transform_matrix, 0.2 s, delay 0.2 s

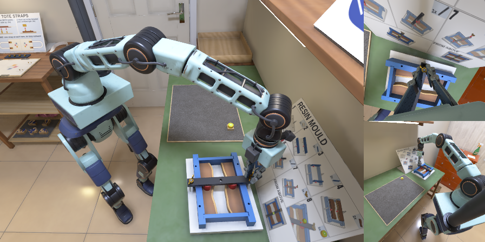R 694 165 109, 1 -1 -100, 96 -28 1, 14. Base. Camera 765 -233 709, -49 52 -70, 76 65 -4
matrix: 0.278 0.961 0.005 0.694 0.961 -0.278 -0.008 0.165 -0.006 0.007 -1.000 0.109; gripper: 0.014
base: 0.000 0.000 0.000

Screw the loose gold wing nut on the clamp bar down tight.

matrix: 0.195 0.981 0.012 0.696 0.981 -0.195 -0.004 0.170 -0.001 0.013 -1.000 0.110; gripper: 0.051
